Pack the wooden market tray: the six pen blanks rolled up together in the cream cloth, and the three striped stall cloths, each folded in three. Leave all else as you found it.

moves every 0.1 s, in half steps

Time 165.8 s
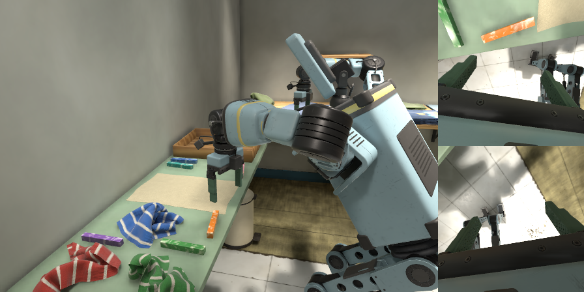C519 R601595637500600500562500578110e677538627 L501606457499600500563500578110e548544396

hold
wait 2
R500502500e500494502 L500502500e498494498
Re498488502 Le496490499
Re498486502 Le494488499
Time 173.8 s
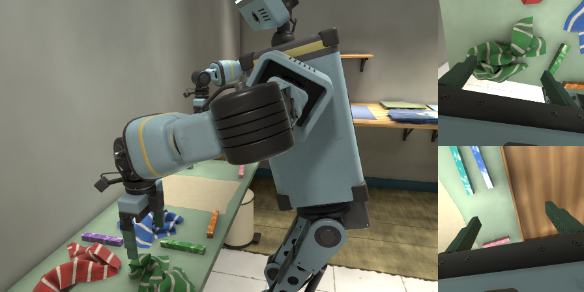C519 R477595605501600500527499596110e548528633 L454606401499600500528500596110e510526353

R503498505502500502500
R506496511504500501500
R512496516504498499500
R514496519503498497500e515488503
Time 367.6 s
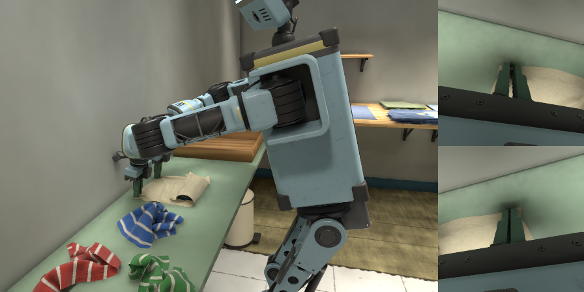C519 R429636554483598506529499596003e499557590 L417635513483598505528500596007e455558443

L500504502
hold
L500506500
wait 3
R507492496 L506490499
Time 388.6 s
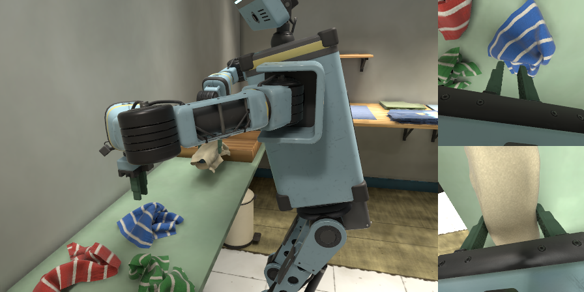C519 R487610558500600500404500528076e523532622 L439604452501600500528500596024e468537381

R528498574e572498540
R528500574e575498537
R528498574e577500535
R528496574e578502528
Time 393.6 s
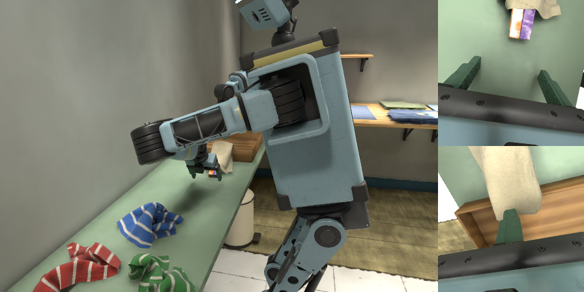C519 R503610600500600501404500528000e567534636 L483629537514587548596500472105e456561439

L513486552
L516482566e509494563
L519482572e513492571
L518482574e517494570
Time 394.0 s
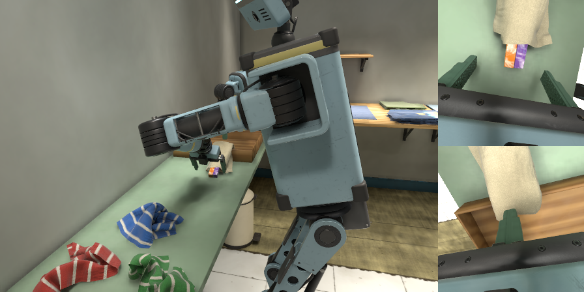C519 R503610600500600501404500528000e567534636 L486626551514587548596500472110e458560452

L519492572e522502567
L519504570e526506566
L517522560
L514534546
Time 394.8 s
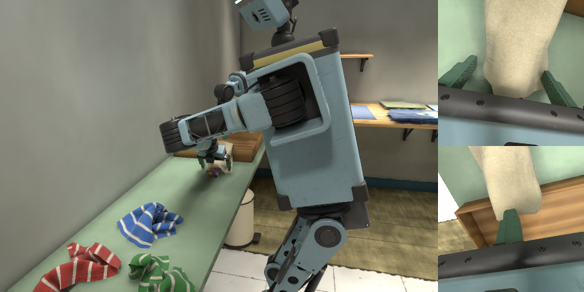C519 R503610600500600501404500528000e567534636 L491633569514587548596500472110e467565471

L500500500
hold
hold
L500500500500500500460
L500500500500500500460
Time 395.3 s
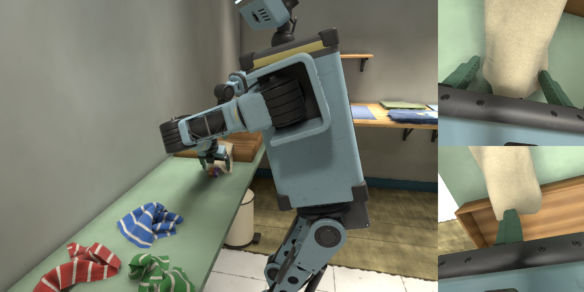C519 R503610600500600501404500528000e567534636 L491633569514587548596500472093e467566470

L500500500500500500460
L500500500500500500490
L500500500500500500490
L500500500500500500490
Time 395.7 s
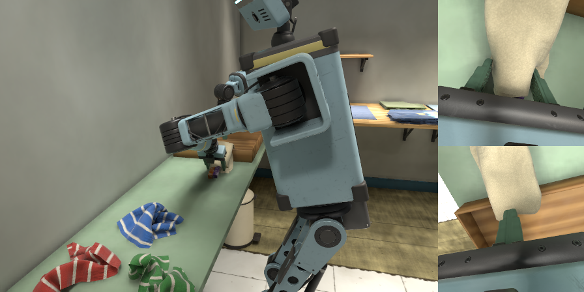C519 R503610600500600501404500528000e567534636 L491633569514587548596500472056e467566470

L500500500500500500490
L500500500500500500490
L500500500500500500490
L500500500500500500490
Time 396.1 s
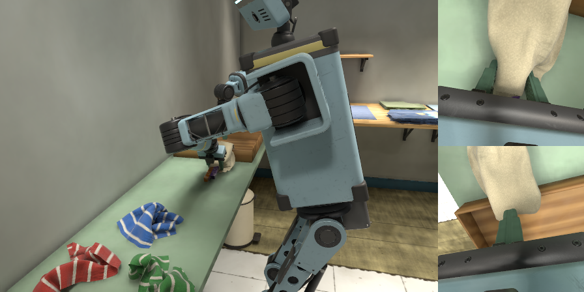C519 R503610600500600501404500528000e567534636 L491633569514587548596500472042e467566470

L500500502500500500490
L500500502500500500490
L502500500500500498490
L502500500500500498490
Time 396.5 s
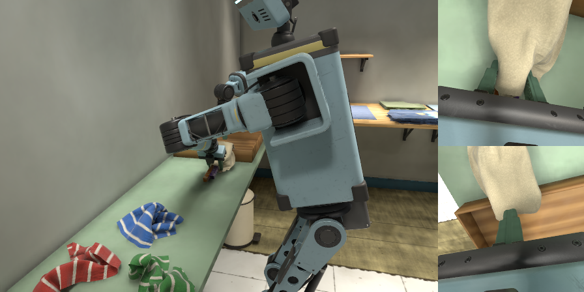C519 R503610600500600501404500528000e567534636 L491634569514587548596500472039e467566471

L500502500500500500490
hold
hold
hold
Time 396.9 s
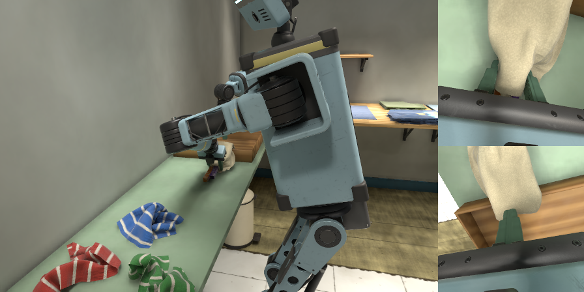C519 R503610600500600501404500528000e567534636 L491634569514587548596500472039e467566471

L502502500
hold
L500502500
hold
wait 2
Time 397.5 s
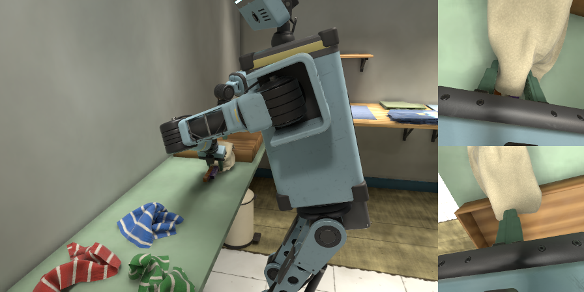C519 R503610600500600501404500528000e567534636 L491634569514587548596500472039e467566471

hold
hold
hold
hold
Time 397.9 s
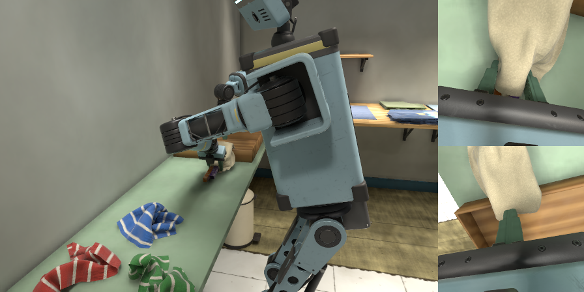C519 R503610600500600501404500528000e567534636 L491634569514587548596500472039e467566471

hold
hold
hold
hold
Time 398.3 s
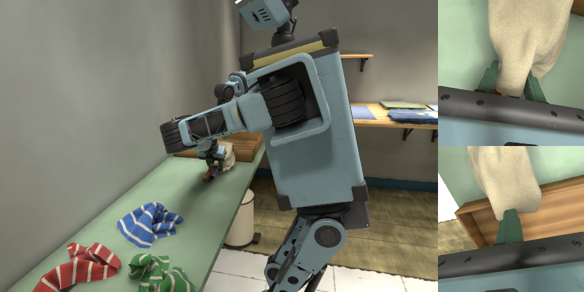C519 R503610600500600501404500528000e567534636 L491634569514587548596500472039e467566471

hold
hold
hold
hold
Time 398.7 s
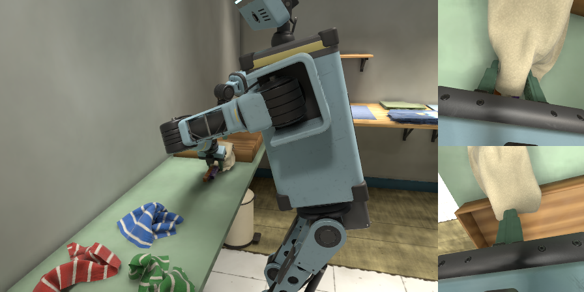C519 R503610600500600501404500528000e567534636 L491634569514587548596500472039e467566471

hold
hold
hold
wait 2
L499498494
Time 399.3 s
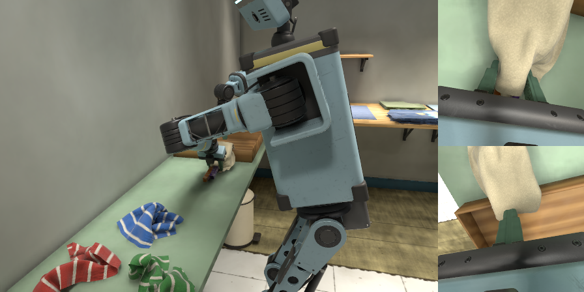C519 R503610600500600501404500528000e567534636 L491634569514587548596500472039e467566471

L497496484
L493494477
L492494471
L491496469
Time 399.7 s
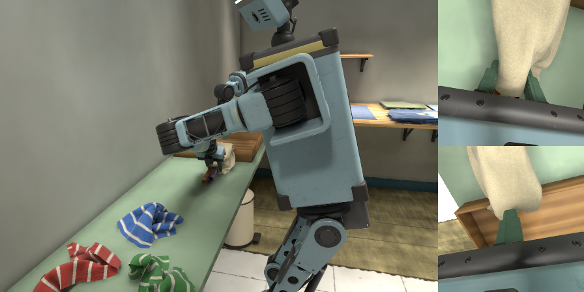C519 R503610600500600501404500528000e567534636 L490633565514587548596500472039e465565466

L489498468e484492471
L491500467e486492470
L491500467e487496470
L491502467e487498470
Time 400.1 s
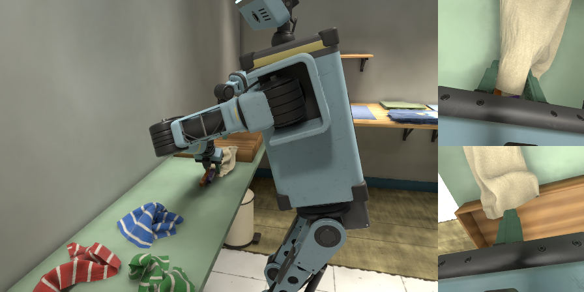C519 R503610600500600501404500528000e567534636 L488633558514587548596500472039e462564460

L491502469e487498470
L491500469e489496470
L491500467e489496468
L491500467e491496467
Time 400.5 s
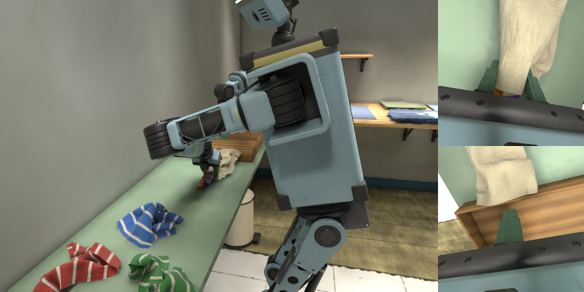C519 R503610600500600501404500528000e567534636 L486633551514587548596500472039e459563453

L489500470e491498469
L489500470e491496469
L491502469
L493500469
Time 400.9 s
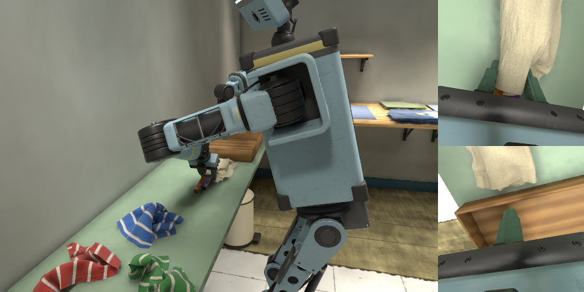C519 R503610600500600501404500528000e567534636 L484633544514587548596500472039e457563446

L491500469
L493498475
L496500482
L498500492
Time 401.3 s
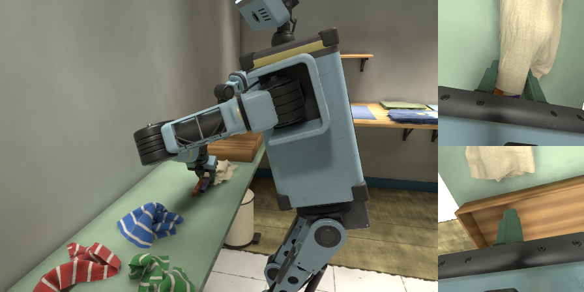C519 R503610600500600501404500528000e567534636 L482633538514587548596500472039e456562441

hold
hold
hold
hold
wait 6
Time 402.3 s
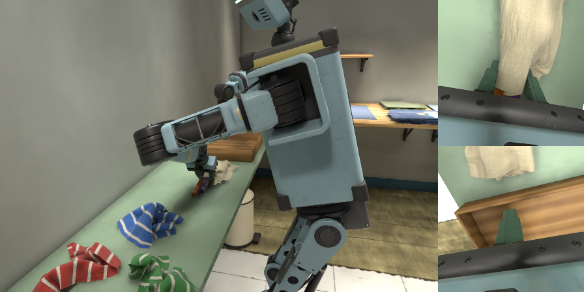C519 R503610600500600501404500528000e567534636 L482633538514587548596500472039e456562441

hold
hold
hold
hold
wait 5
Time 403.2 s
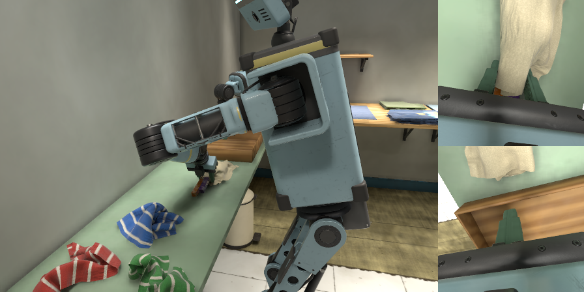C519 R503610600500600501404500528000e567534636 L482633538514587548596500472039e456562441

hold
hold
hold
hold
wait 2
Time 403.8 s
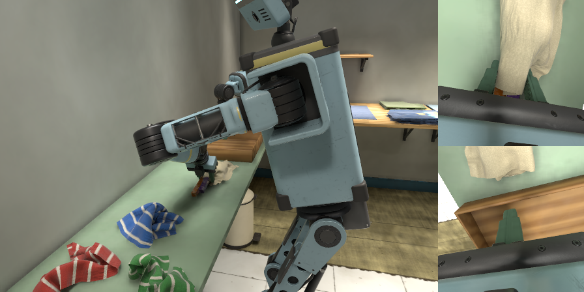C519 R503610600500600501404500528000e567534636 L482633538514587548596500472039e456562441

hold
L500500498502500500533
L500498498
hold
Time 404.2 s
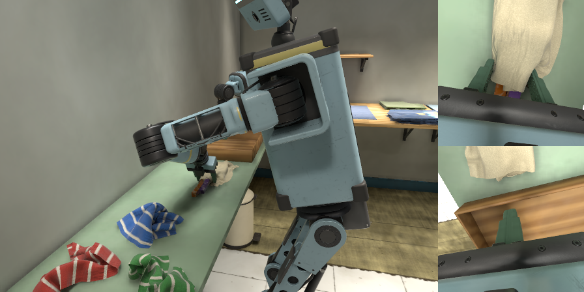C519 R503610600500600501404500528000e567534636 L482633538514586548596500472063e456563440

L500498500
hold
hold
L497490486
L491480469
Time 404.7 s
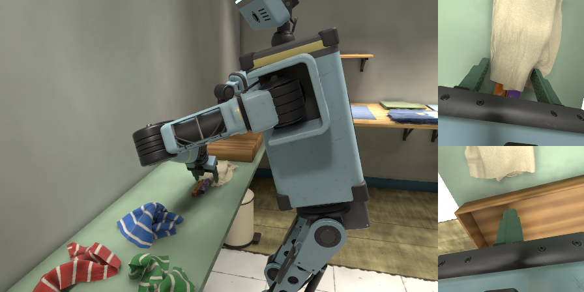C519 R503610600500600501404500528000e567534636 L482632537514586548596500472072e456562439

L483480450
L481486439
L481494430e496478433
L481498428
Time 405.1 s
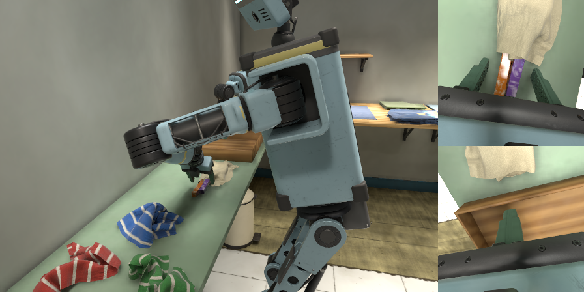C519 R503610600500600501404500528000e567534636 L478629524514586549596500472072e455558426

L478498427
L481500428
L484500444
L488500464
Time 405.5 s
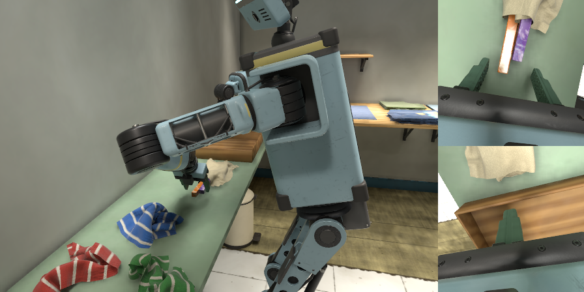C519 R503610600500600501404500528000e567534636 L474629509514586549596500472072e456555411

L494500483
hold
L500500500
hold
L498500500500500500462
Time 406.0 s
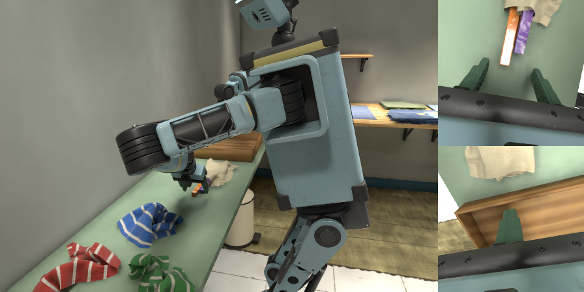C519 R503610600500600501404500528000e567534636 L473629507514586548596500472072e457554409

L497500505
L496502511
L495504515
L494504518
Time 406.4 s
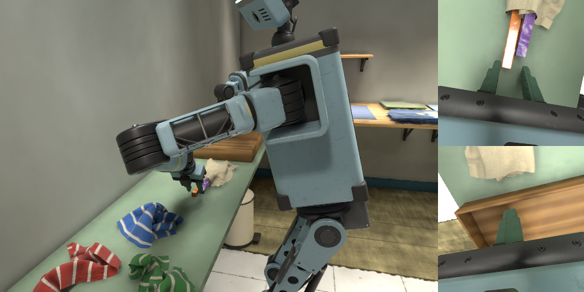C519 R503610600500600501404500528000e567534636 L472629509514586548596500472034e456555411

L493508516
L497512513
L498516509
L499518504
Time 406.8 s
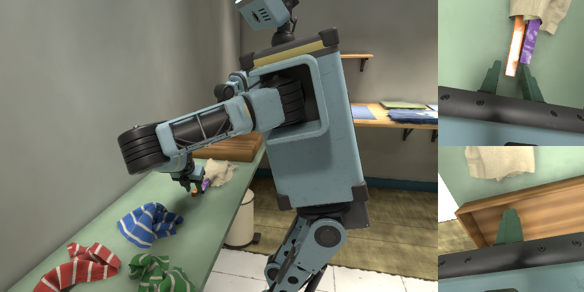C519 R503610600500600501404500528000e567534636 L471631512514586549596500472034e456556414

L500518500
L500512500
L500506502
hold
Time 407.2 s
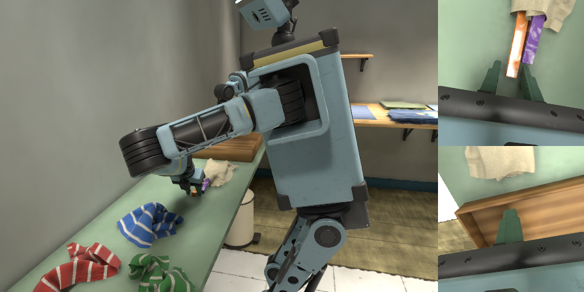C519 R503610600500600501404500528000e567534636 L471634512514586549596500472034e456558414

L500500500
hold
L500500500500500500466
L500500500
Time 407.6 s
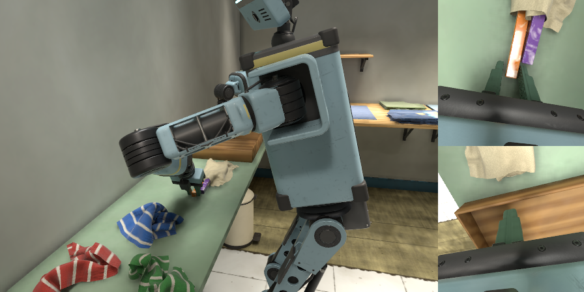C519 R503610600500600501404500528000e567534636 L471634512514586548596500472019e456558414

hold
hold
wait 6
L500498500507500496500
L500498498515500495500
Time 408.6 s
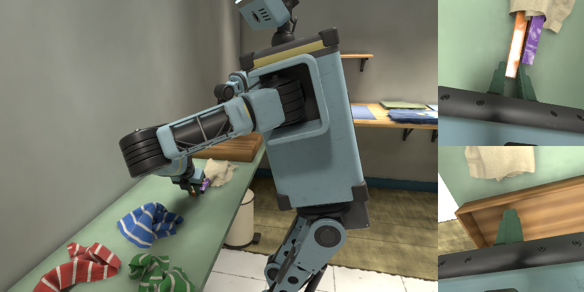C519 R503610600500600501404500528000e567534636 L471634512515585550596500472018e457558413

L500498498519500494500e508504472
L500496498519500494500
L498496498519500494500
L500496500518500496500
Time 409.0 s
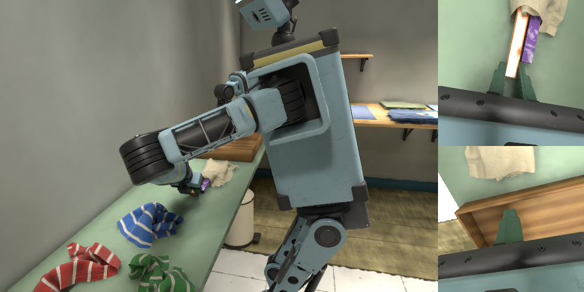C519 R503610600500600501404500528000e567534636 L471633512518576562596500472018e459560408

L500498498512500498500
hold
L500500500
hold
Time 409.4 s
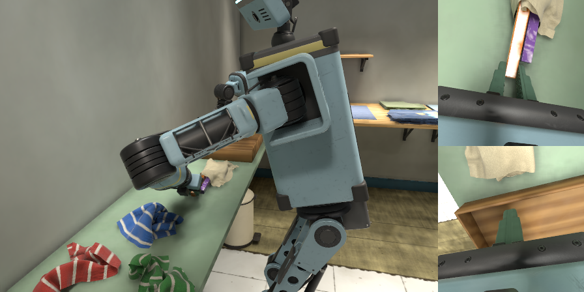C519 R503610600500600501404500528000e567534636 L471633512519573566596500472018e460560406

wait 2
L500500502
L503500505
L504500509
L504500511
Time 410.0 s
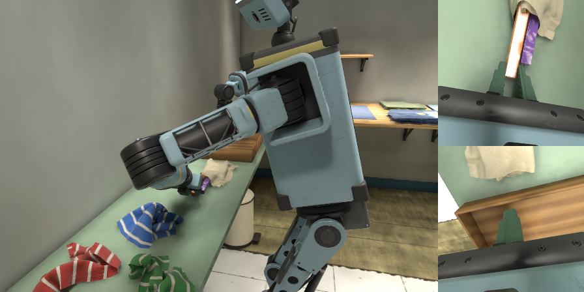C519 R503610600500600501404500528000e567534636 L472633513519573566596500472018e459561407

L504500511
L504500511
L502500510
L502500510
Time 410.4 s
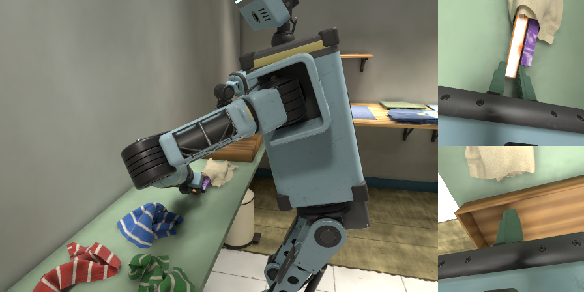C519 R503610600500600501404500528000e567534636 L472633515519573566596500472018e459562409

L504498511
L504500511
L502500512
L502500510
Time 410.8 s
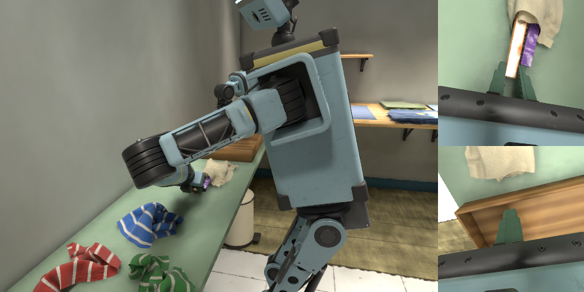C519 R503610600500600501404500528000e567534636 L473633518519573566596500472018e459563411

L502500510
L504500507
L501498506
L500498502
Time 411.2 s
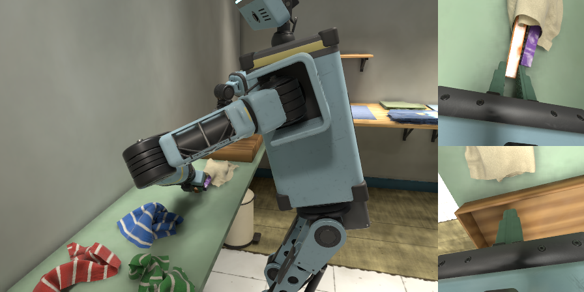C519 R503610600500600501404500528000e567534636 L474633519519573566596500472018e459563412

hold
hold
L500500500
L500500500500500500510
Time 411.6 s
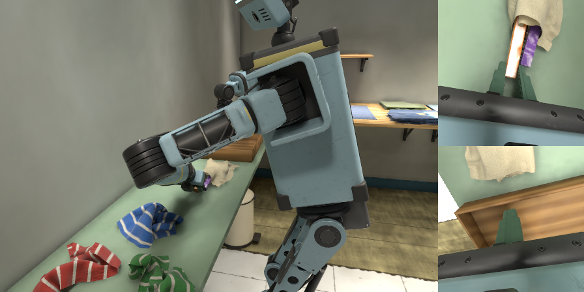C519 R503610600500600501404500528000e567534636 L474633519519573566596500472018e459563412

L500502498500500500509
L499502496
L499502494
L499502496
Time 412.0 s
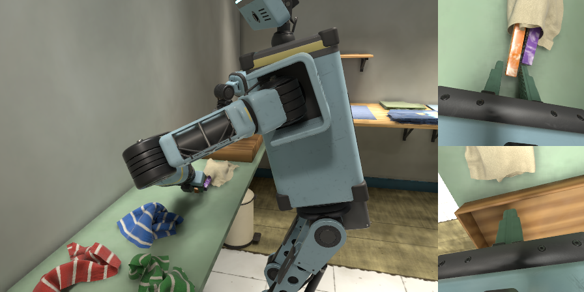C519 R503610600500600501404500528000e567534636 L473634518519573566596500472027e459563412

hold
hold
hold
L498500490494500501500
L494500481486500503500
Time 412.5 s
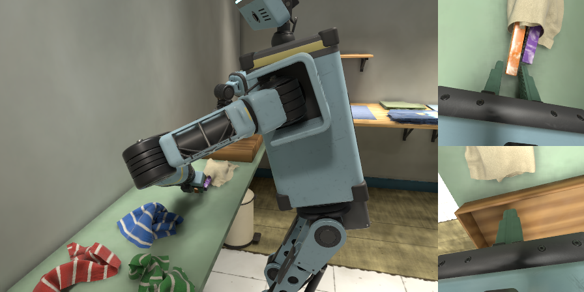C519 R503610600500600501404500528000e567534636 L473634518519574564596500472027e459563411

L493500477485500505500
L497502476485500505500
L505502476488500502500
L512502479494500501500
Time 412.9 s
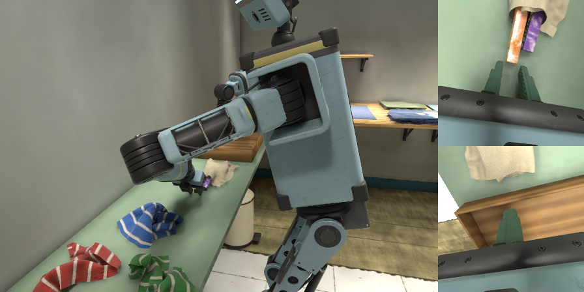C519 R503610600500600501404500528000e567534636 L473634512516581556596500472027e458560411

L510502488
L503502495498500500500e498494500
hold
hold
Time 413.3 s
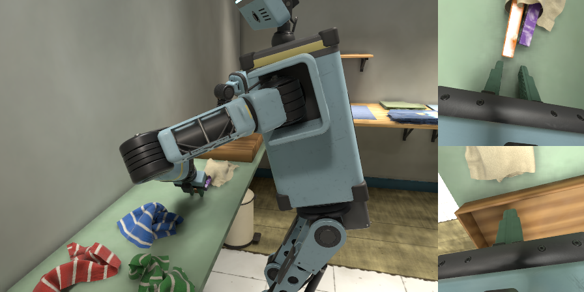C519 R503610600500600501404500528000e567534636 L474634511516582555596500472027e458559410

L503500503500500500481
L504500507
L504500509
L502500508
